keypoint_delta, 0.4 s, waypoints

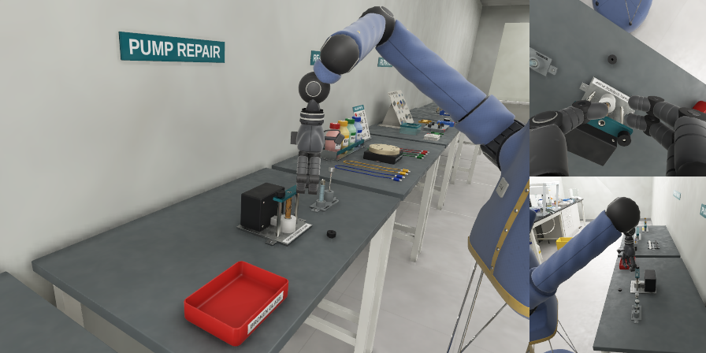R 125 325 894, 1 100 0, -12 0 -99, 28, tips 0 -26 158, 15 25 160, -15 24 160. Camera 1289, 1 31 95, 100 -4 0

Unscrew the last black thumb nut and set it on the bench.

R463487496525501478469500518t500500500i500501500m500500500
